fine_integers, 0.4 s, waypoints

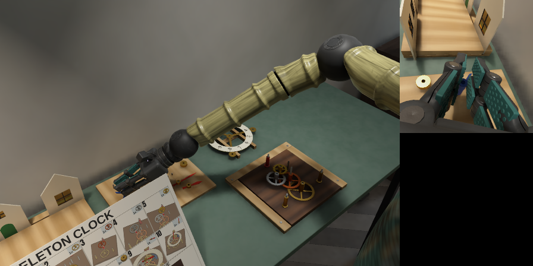R 839 177 90, 27 80 -53, 95 -32 0, 12. Base. Camera 79 381 918, 65 -41 -64, -56 -83 -3
83941,17655,9009,-19035,-13614,-10566,1224,0,0,0

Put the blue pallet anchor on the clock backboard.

81945,12425,13192,-19037,-13635,-10556,720,-12,0,-4
